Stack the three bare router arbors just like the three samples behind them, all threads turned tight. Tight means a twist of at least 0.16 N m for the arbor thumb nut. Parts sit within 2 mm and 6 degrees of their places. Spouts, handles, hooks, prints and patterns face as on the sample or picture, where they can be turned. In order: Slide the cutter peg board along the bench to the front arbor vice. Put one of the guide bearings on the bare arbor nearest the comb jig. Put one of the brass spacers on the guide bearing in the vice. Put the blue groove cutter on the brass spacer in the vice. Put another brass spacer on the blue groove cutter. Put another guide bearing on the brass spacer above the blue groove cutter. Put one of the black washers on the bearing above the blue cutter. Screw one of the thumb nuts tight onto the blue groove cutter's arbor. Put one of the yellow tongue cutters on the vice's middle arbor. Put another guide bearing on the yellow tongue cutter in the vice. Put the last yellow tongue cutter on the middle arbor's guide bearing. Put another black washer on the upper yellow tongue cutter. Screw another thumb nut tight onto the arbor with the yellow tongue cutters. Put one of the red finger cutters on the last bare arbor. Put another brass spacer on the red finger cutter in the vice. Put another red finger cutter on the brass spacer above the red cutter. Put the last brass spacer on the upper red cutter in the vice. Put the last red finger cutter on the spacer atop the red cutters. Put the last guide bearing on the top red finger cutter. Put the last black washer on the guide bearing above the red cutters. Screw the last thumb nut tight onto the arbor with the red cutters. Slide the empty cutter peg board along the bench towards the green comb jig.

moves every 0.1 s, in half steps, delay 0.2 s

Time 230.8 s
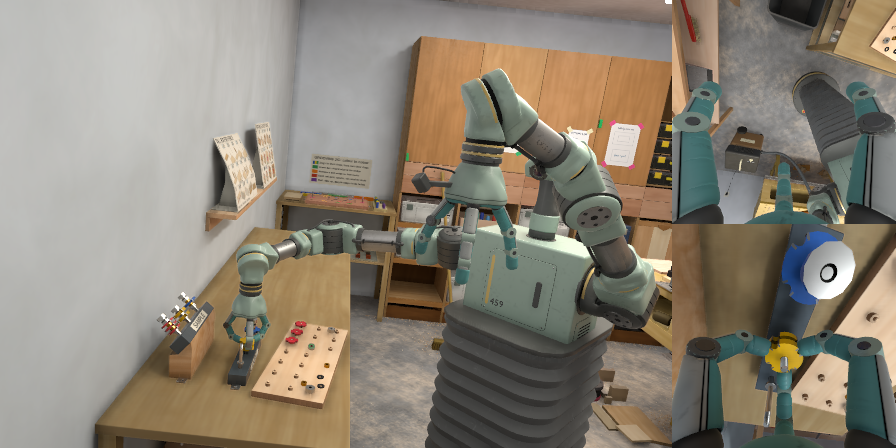C512 R460656583500600500596500471034t500475631i522513631m479513632e512587630 L558545445500600500431500572142t500582647i571459647m429459647e615519472

Rt500499500i501501500m499501500
Rt500497500i502501500m498501500
Rt500496500i502501500m497501500
Rt500497500m498501500
hold
Ri501501500m499501500
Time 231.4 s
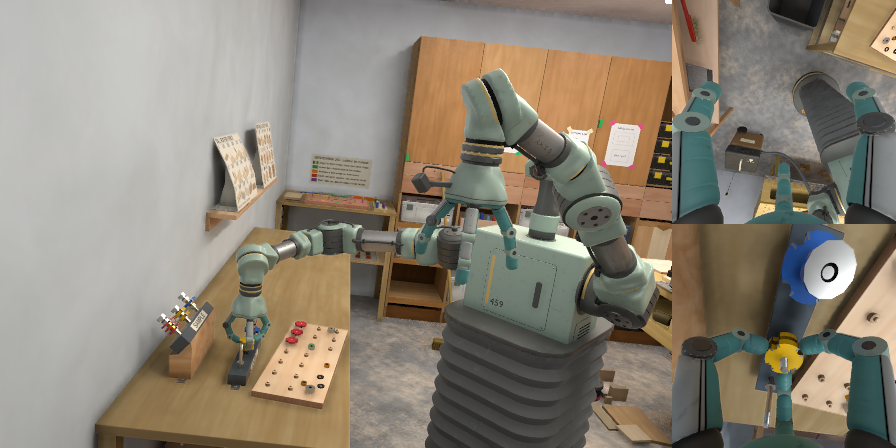C512 R460657583500600500596500471041t500471631i524514632m476515632e512587630 L558545445500600500431500572142t500582647i571459647m429459647e615519472

Rt500499501i501501501
Ri502501501m499501501
R503484500m499500501
R503460500
R507436498500504500500m499500500
R517418496500512500500
